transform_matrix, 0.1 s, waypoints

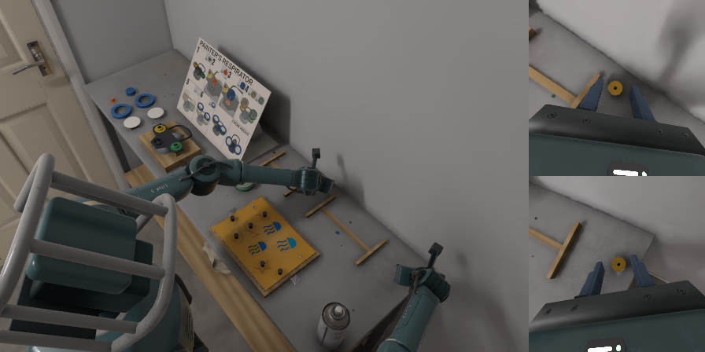R 711 -209 35, 45 37 -82, 63 -78 0, 46. L 738 187 34, 60 27 -75, 41 -91 0, 46. Base. Camera 86 -356 1049, 39 51 -77, 79 -61 0
right matrix: 0.636 0.630 0.445 0.711 0.513 -0.777 0.365 -0.209 0.576 -0.004 -0.818 0.035; gripper: 0.046
left matrix: 0.687 0.406 0.602 0.738 0.305 -0.914 0.268 0.187 0.659 0.000 -0.752 0.034; gripper: 0.046
base: 0.000 0.000 0.000

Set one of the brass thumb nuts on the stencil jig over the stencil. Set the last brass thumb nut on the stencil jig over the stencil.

right matrix: 0.641 0.621 0.451 0.715 0.509 -0.784 0.356 -0.207 0.575 0.002 -0.818 0.022
left matrix: 0.690 0.407 0.599 0.743 0.311 -0.914 0.262 0.190 0.654 0.005 -0.757 0.021
base: 0.000 0.001 0.000
